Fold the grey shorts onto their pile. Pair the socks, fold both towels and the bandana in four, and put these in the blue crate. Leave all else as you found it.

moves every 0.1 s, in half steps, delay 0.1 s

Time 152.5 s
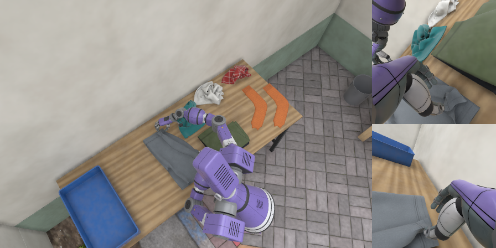C565 R423974466473594480404472494041t515519624i521575625m504575625r488576622e524922451 L500973407493600495531498405041t515481624i521425625m504425626r488424622e481951324

R538468505512508483500t500493500i500507500m500507500r500506500 L435474445507496489500t500507500i500494500m500494500r500494500e404452436
R539474504510508484500 L435480445505494491500e422458429
R538478503506508488500i500504500m500504500 L437486448503492495500t500504500i500496500e450476432
R538482500504506492500 L441492453502492499500
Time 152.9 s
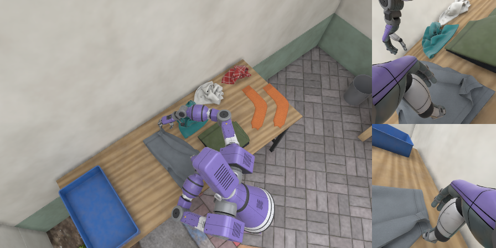C565 R432967467484598489401483498054t514513624i521581625m504581625r488581622e532912455 L487967396500600500534500406053t515488624i521419625m504419626r487418622e462942311

R538484500504506492500 L441496453500494500500
R538484500502506493500 L441496450499494498500
R536486497502506493500 L443496451497492500500
R540488496504506492500 L440496451498492501500
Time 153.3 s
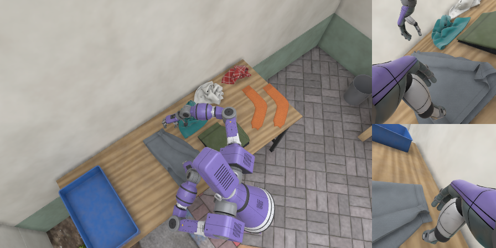C565 R440964467488599492401489503055t514512624i521582625m504582625r488582622e540906457 L474966385500600500539500408054t515488624i521419625m504418626r487418622e457941297

R540490496505506493500 L440496451500492500500
R539490494503506495500 L441498450500492500500e488484438
R539490491502506493500 L441498450500492500500
R539490491502506493500 L440498451500492500500
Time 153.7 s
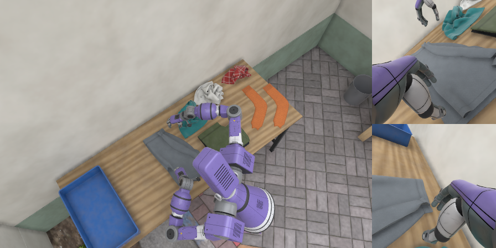C565 R449962466493600496401493508055t514512624i521582625m504582625r488582622e547900457 L461966375500600500544500410054t515488624i521419625m504418626r487418622e454938284

R541492490503506495500 L440498451500492500500
R540496489505506493500 L440498451498494501500
R537498488502506493500 L445500454498494501500
R530498489501504494500 L454500462500494500500
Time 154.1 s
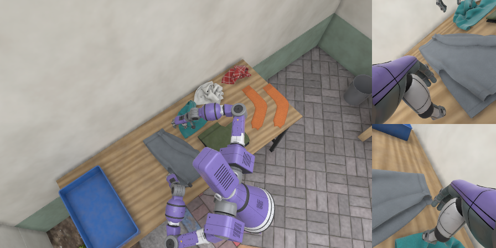C565 R458960464497600499401497512055t514512624i521582625m504582625r488582622e554894457 L448965364500600500549500413054t515488624i521419625m504418626r487418622e453935271

R522498492502502496500 L466500474500496500500
R516500495503502497500 L476500480500496500500
R509500498502502499500 L487500490
hold
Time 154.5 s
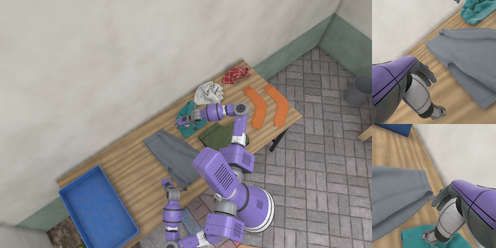C565 R463960462500600501401500514055t514512624i521582625m504582625r488582622e558890456 L441965358500600500552500415054t515488624i521419625m504418626r487418622e454933264

hold
L500500500
hold
B499500494
B496498483
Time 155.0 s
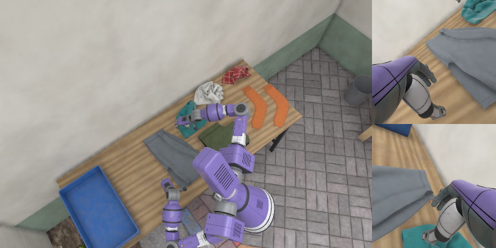C565 R463960463500600501401500515055t514512624i521582625m504582625r488582622e558890456 L441965359500600500552500415054t515488624i521419625m504418626r487418622e454933264

B493496470
B491494458
B489492448
B486491440
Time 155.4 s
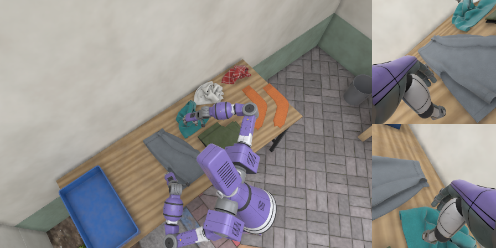C565 R480960471500600501403500525055t514512624i521582625m504582625r488582622e571890455 L448965370500600500543500410054t515488624i521419625m504418626r487418622e452933272

B484491434
R501500498 B483490427
B483490423
B482490422
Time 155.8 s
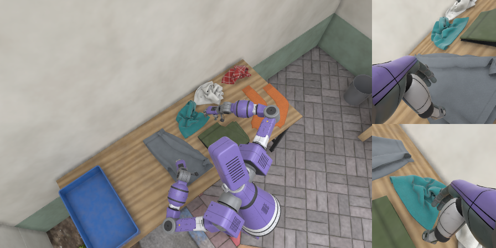C565 R519960484500600501410500544055t514512624i521582625m504582625r488582622e603890450 L466965391500600500524500403054t515488624i521419625m504418626r487418622e450933294

B482490425
B483490426
B485491432
B486491436
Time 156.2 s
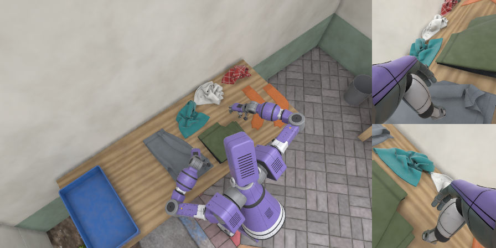C565 R563960488500600501423500563055t514512624i521582625m504582625r488582622e637890436 L491965410500600500501500400054t515488624i521419625m504418626r487418622e453933318

B488492447
B490494456
B492496466
B495497478
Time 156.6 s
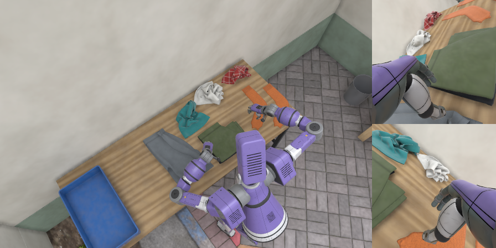C565 R593960485500600501433500574055t514512624i521582625m504582625r488582622e660890421 L510965419500600500486500401054t515488624i521419625m504418626r487418622e459933336

hold
hold
hold
hold
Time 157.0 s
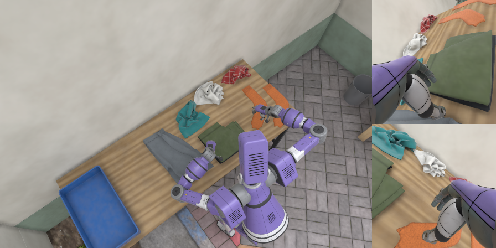C565 R597960484500600500435500576055t514512624i521582625m504582625r488582622e665890416 L513965420500600500483500401054t515488624i521419625m504418626r487418622e460933340

hold
hold
hold
hold
E507500
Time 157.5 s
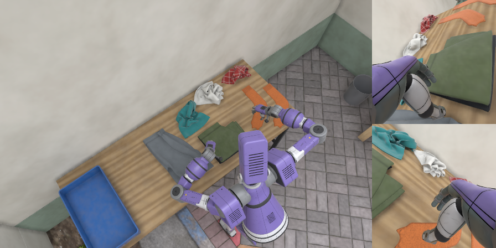C565 R597960484500600501435500576055t514512624i521582625m504582625r488582622e665890417 L513965420500600500483500401054t515488624i521419625m504418626r487418622e460933340

E529500
E561500
E589500
E601500
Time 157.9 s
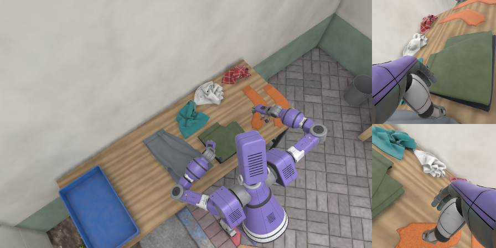C565 R597960484500600501435500576055t514512624i521582625m504582625r488582622e665890417 L513965420500600500483500401054t515488624i521419625m504418626r487418622e460933340

E593500
E566500
hold
hold
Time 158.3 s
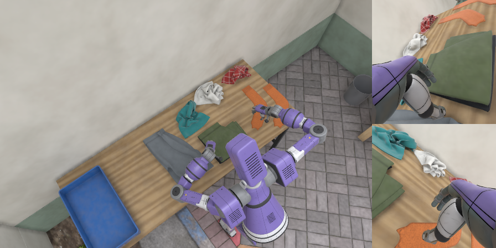C565 R597960484500600501435500576055t514512624i521582625m504582625r488582622e665890417 L513965420500600500483500401054t515488624i521419625m504418626r487418622e460933340

hold
hold
hold
hold
R484500497 L487500497500498500500
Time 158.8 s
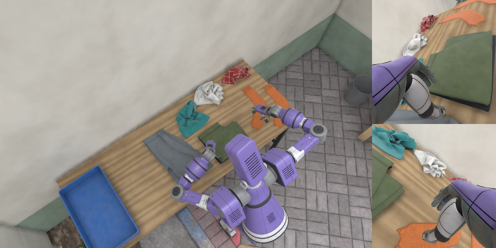C565 R597960484500600501435500576055t514512624i521582625m504582625r488582622e665890417 L513965420500600500483500401054t515488624i521419625m504418626r487418622e460933340

R465500491500498500500t501501500 L474500493t500502500i500498500m500498500r500498500
R447500485 L458500490500496500500
R437500481500498500500i500499500m500499500 L450500487500494500500i500498500
R426502478500496500500 L442502484500494500500t500502500i500498500m500498500r500498500
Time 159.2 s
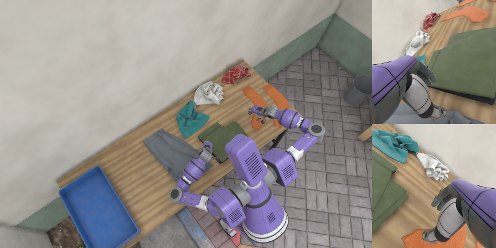C565 R589960482500600500434500575054t515512624i521582625m504582625r488582622e663893419 L506965419500600500486500401057t515490624i521417625m504417626r487416622e458932336

R421502478500496500500t500501500r500499500 L440502484500494500500t500502500i500498500r500498500
R416502477500496500500 L437502487500494500500t500502500i500498500m500498500r500498500
R418502478500496500500t500501500i500499500 L440502489500492500500t500502500i500498500m500498500r500498500
R419502477500496500500 L443504489500492500500t500503500i500497500m500497500r500498500
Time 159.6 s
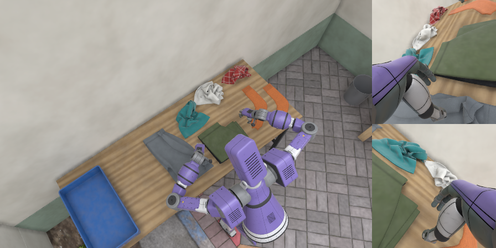C565 R572960477500600500432500574053t515513624i521581625m504581625r488581622e657901426 L493965415500600500490500400061t515491624i521415625m504415626r487414622e455929327

R419502477500496500500t500501500 L444504488500494500500r500498500
R418504478500496500500m500499500 L444504488500494500500t500503500i500498500m500498500r500497500
R418504478500496500500r500499500e437536532 L447504490500492500500i500498500m500498500
R419504477500496500500 L449504495500492500500t500502500i500498500m500498500r500497500
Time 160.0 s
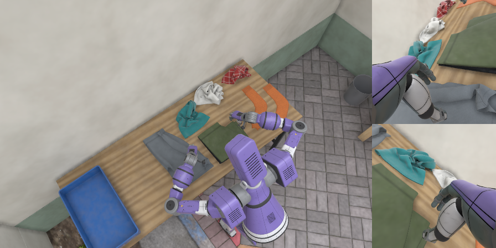C565 R554961472501600500430500572051t515514624i521580625m504580625r488581622e645912433 L481966413500600500495500400067t515494624i521412625m504412625r487411622e452926320

R421504478500496500500t500501500i500499500 L451504494500494500500t500502500i500498500m500498500
R421506478500496500500 L453504496500494500500t500503500i500498500m501498500r500498500e493484486
R421504478501496501500 L454504497500492500500i500498500m501498500r500498500
R419504477500496503500 L456504498500490500500t500502500i500498500m500498500r500498500
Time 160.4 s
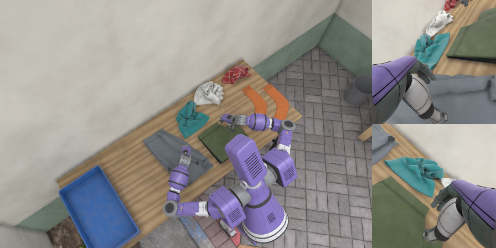C565 R536962467501600500428500569050t515514624i521579625m504580625r488580622e631919439 L470967412500600500501500400072t515497624i521410625m504410625r487409622e451924316

R419506477499496501500 L459506498500490500500t500502500i500497500m500497500r500498500
R416506477499496501500 L459506501500488500500t500502500r500498500
R414508477497494503500e422514506 L458506503500486500500t500503500i500498500m500497500r500498500
R411510477499494504500e422512503 L459508504499484501500r500498500
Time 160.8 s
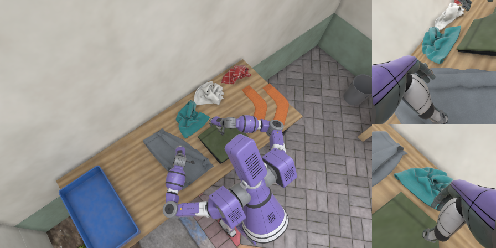C565 R518963462499600499426500567050t515515624i521579625m504580625r488580622e614924441 L461968412501600500509500400077t515499624i521407625m504407626r487406622e451923314

R409512476499496504500e420514496 L461508505499484501500t500502500i500498500m500498500r500498500
R408512474499496504500e417514491 L461508505500486500500
R409514476499496504500e418510487 L459510507501486501500t500502500i500497500m500498500r500498500
R412518476499496504500 L462514507500484500500
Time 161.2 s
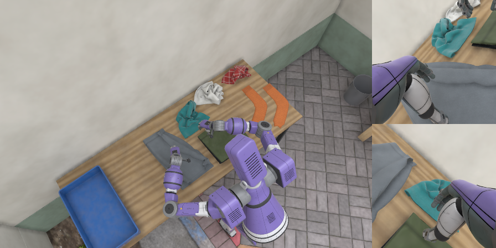C565 R498966457497600497423500564050t515515624i521579625m504580625r488580622e596927441 L452970413500600500521500402082t515502624i521405625m504405626r487404622e451923315

R416518477499496504500 L465512506500484500500t500502500i500498500m500498500r500498500
R421522478499496504500 L468514506500486500500r500498500
R424522481499494504500 L471516506501486501500t500502500i500498500m500498500r500498500
R435524483499494504500 L475518504501484501500
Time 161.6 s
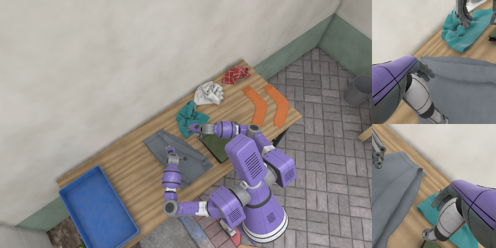C565 R480970452495600495421499562050t515515624i521579625m504580625r488580622e579929436 L444973415501600500532499405086t515504624i521402625m504403626r487402622e451924316

R442528484499496504500 L478520504500486500500m500498500r500498500
R451536486499498504500 L480526504500488500500
R460542488500498503500 L485534502500492500500
R470552492 L490542502500496500500
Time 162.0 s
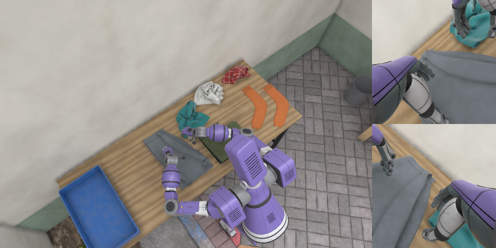C565 R468977449493600494420498559050t515515624i521579625m504580625r488580622e567930430 L440978416501600500541500409089t515505624i521401625m504401626r487400622e452926318

R477558493 L492548501
R487548497e483508483 L494540500
R491536498 L497530500
R496518499 L499516501
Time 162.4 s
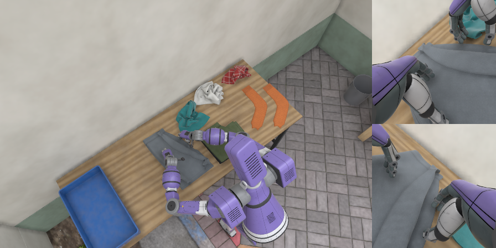C565 R463988448493600494419497559050t515515624i521579625m504580625r488580622e561932425 L438987416501600500542499409089t515505624i521401625m504401626r487400622e454930319

L500504500
hold
R501502501
hold
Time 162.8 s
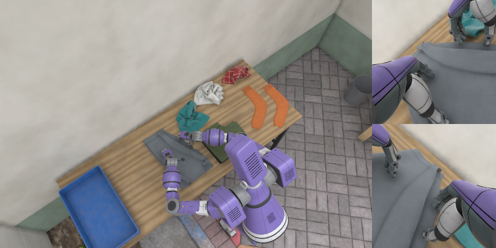C565 R463989448492600494419497559050t515515624i521579625m504580625r488580622e560933424 L438989416501600500542500409089t515505624i521401625m504401626r487400622e454931319

R500504500
R500506500
R500506500
R500506500
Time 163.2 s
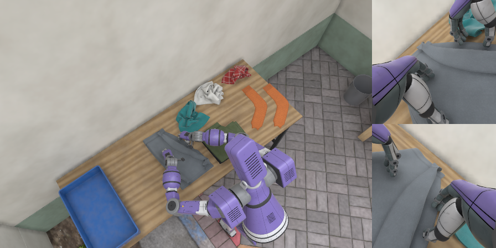C565 R463990448492600494419497559050t515515624i521579625m504580625r488580622e560933424 L438989416501600500542500409089t515505624i521401625m504401626r487400622e454931319

R499508499
R499508499
R499506499t500499500
R500508500
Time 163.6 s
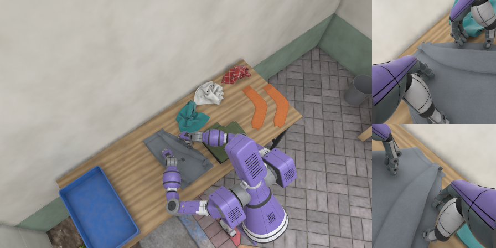C565 R463991448492600494419497559050t515514624i521579625m504580625r488580622e560933423 L438988416501600500542500409089t515505624i521401625m504401626r487400622e454931319

hold
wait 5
L499502501
hold
L500504500
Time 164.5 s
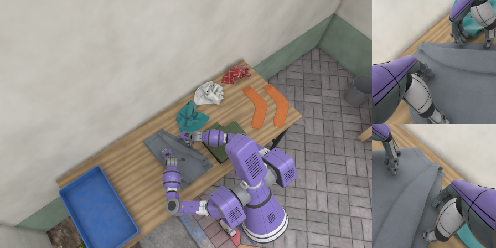C565 R463992448492600494419497559050t515514624i521579625m504580625r488580622e559933423 L438989416501600500542500409089t515505624i521401625m504401626r487400622e454931319

hold
hold
L500502500
L500504500
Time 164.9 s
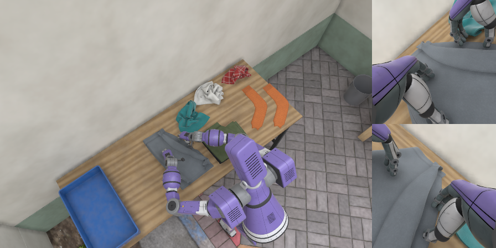C565 R463992448492600494419497559050t515514624i521579625m504580625r488580622e559933423 L438989416501600500542500409089t515505624i521401625m504401626r487400622e455931319

hold
L499504501
hold
hold
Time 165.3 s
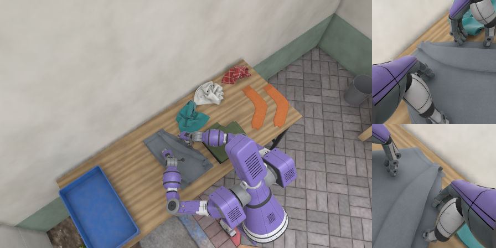C565 R463992448492600494419497559050t515514624i521579625m504580625r488580622e559933423 L438990416501600500542500409089t515505624i521401625m504401626r487400622e455931320

Rt501500501 L497502497
L493504493
L487504491
L484502491
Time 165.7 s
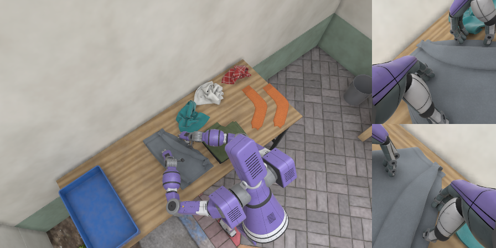C565 R463991448492600494419497559050t515514625i521579625m504580625r488580622e559933423 L437990415501600500542500409089t515505624i521401625m504401626r487400622e455931319

Rt501500500 L484502491
L485502490
L485504490
L485504490
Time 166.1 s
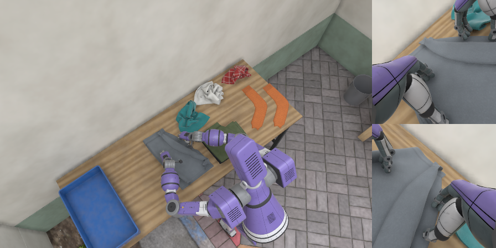C565 R463991448492600494419497559050t515514625i521579625m504580625r488580622e559933423 L434991413501600500542500409089t515505624i521401625m504401626r487400622e454930318

L485502490
L485502490
L485504490
Rt501499500 L484504488
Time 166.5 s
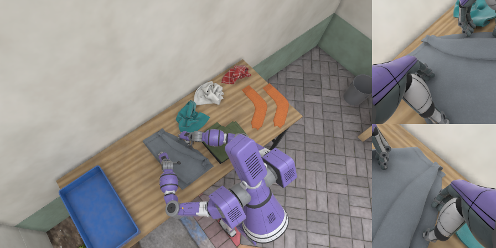C565 R463991448492600494419497559050t515514625i521579625m504580625r488580622e559933423 L431991411501600500542500409090t516505624i522401625m504400625r487400622e454930316

L488502492t499501500
Rt501499499 L496502496
hold
hold
Lm499501499
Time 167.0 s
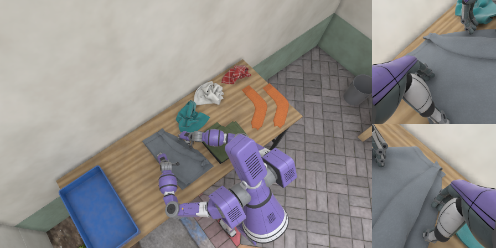C565 R463992448492600494419497559050t515514624i521579625m504580625r488580622e559933423 L429991409501600500542500409090t516506625i522401625m504400625r487400622e454929315

Rt500500501
R500508500 L497502500
hold
Li499500500
R500508497t500499500i500501500 Lt498500500m500500501
R500496497
R499482499t501497500i500503500m500502500r500502500 L500502500
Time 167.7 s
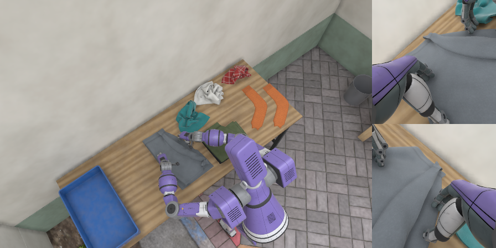C565 R463991447493600494419497559050t515514624i521580625m504580625r488580622e559933423 L429991409501600500542500409090t516506625i521401625m504401625r487400622e454929315

R494468498i500502500 Lt498500499
R491464492499498501500t500497500i500502500m500503500r500503500
R488474481495496506500
R481486467492494512500i500502500m500502500r500502500
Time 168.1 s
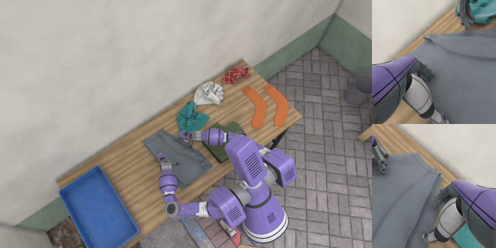C565 R461985446491599493419497558056t515511624i521582625m504582625r488583622e560932424 L429991409501600500542500409090t515506624i521401625m504401625r487400622e454929315

R474494453494492513500 Lt498499500
R470496444492492512500t500499500i500502500m500501500
R473500446492494512500m500501500
R476506452494494510500 Lm500499500
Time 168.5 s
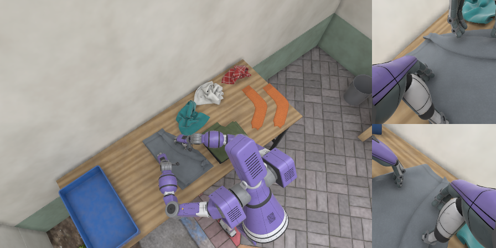C565 R455984436483598487416492554058t515510624i521584625m504584625r488584622e559934422 L429991409500600500542500409090t514506624i521401625m504401625r487400622e454929315

R484520464 Li501500500
R487530475e489504485 Lt500499501
R490530481e489500488
R494522489e493500493
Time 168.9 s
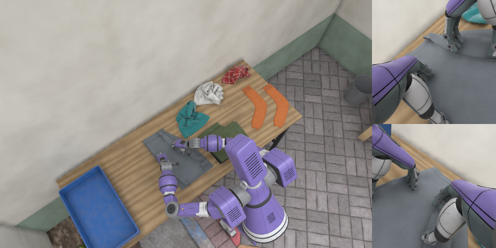C565 R452988428480597485415491553059t515510624i521584625m504584625r488584622e557936419 L429991409500600500542500409090t514506624i521401625m504401625r487400622e454929315

R498512493e497500497
hold
Rr500501499 Li499500500
Rt500499500
hold
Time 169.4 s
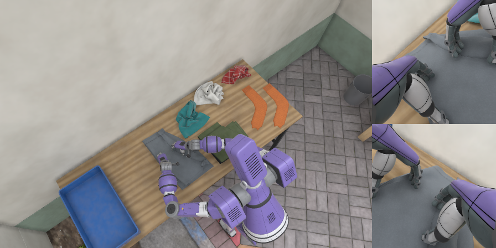C565 R451990427480597485415491553059t515510624i521584625m504584625r488585622e556936418 L429991409501600500542500409090t515506625i521401625m504401625r487400622e454929315

hold
L500504500
L500506500t500499500m501499500
hold
Rt499498500 L500506500
R499502501 Li501500500
L500506500t500499500
L500508500m500499500
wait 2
R500502500 Li500500501m499499501
hold
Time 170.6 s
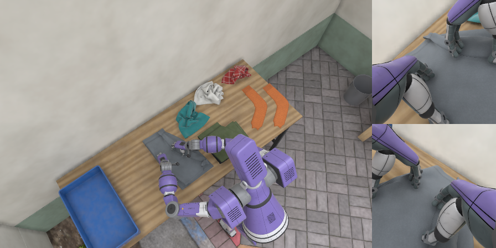C565 R451990427480597485416491553060t515509624i521584625m504584625r488585621e556936418 L429991409500600500542500409090t515506624i521401625m505401625r487400622e454929315

hold
Li500501500
R499504501 Lm499499500
Lt500498501i500500499
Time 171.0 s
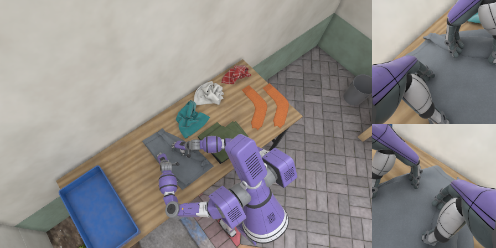C565 R451990427480597485416491553060t515509624i521584625m504584625r488585621e556936418 L429991409500600501542501409090t515506624i521401626m504401626r487400622e454929315

hold
R500502500
Lm500498500
hold
R502502504 Lt500498500
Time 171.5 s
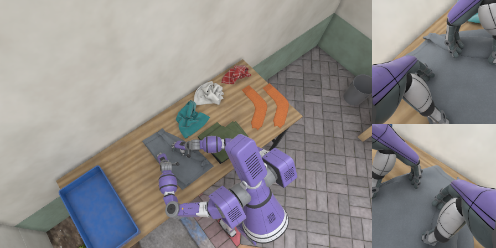C565 R451990427480597485416491553060t515509624i521584625m504584625r488585621e556936418 L429991409500600500542500409090t515506625i521401625m504401625r487400622e454929315

R506504508
R509504514 Li499500500
R511504515
R512506516t496498500
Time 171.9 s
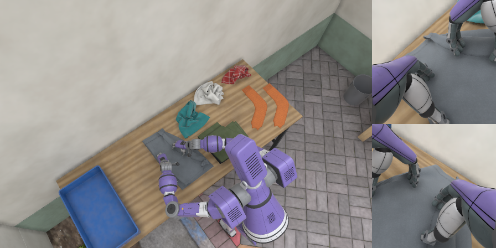C565 R453990429480597485416491553060t517509624i521584625m504584625r488585621e557936418 L429991409500600500542500409089t516505624i521400625m504401625r487400622e454929315

R512506516
R512506516r500500501 Li500501500
R512508516t494498500 Lt498499500m499498499
R514508518t493498500r500499501
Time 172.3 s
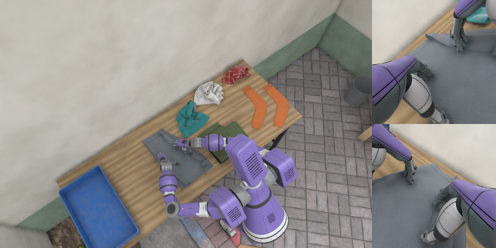C565 R455991431480597485416490553059t518510625i521584625m504584625r488585621e560937420 L429991409500600501542500409089t516505625i520401625m504401625r487400622e454929315

R515508516t493498500
R515508519t492497500
R517510520t490496500 Lt497500500i501500501m500498501
R517510520t489495499 Lt496501500
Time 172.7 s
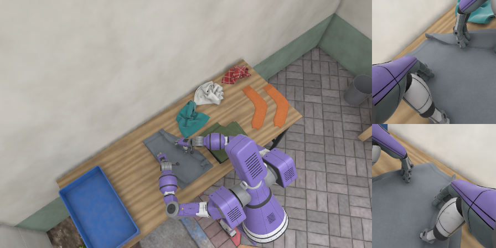C565 R457991434479597484416490553057t520512625i521584625m504584625r488585622e562937422 L429991409501600500542500409088t517504625i521401625m504401624r487400622e454929315

R517510520t488495499r499499499
R517510520t487494498 Li500501500
R517510520r499500499 Lt500501500
R514512518t488493498r500501500 Lt501501500i499501500
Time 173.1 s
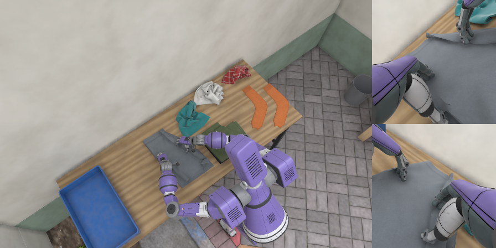C565 R460991437479597484416490553057t517512625i521584625m504584625r487584621e564937423 L429991409500600501541501409090t513505625i522400626m505400625r487400622e454929315

Rt487492499 L497506497497498500500t502501500m498499500
Rt487492499 L497508497m498500500r500501500
R507510507t487491499 Lt501495501i499503500m499502500r500506500
Rt487491498 Lt500490502i499506501m499504501
